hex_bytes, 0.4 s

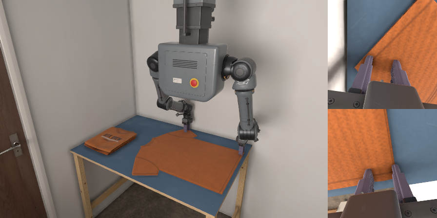R 549 877 1365, 0 100 0, 55 0 84, 36. L 188 876 1720, 0 100 0, -55 0 -84, 36. Base. Camera 892, 0 37 93, 100 1 0

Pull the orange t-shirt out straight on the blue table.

8008058158008008009E08007FA8208008008009DD800800800
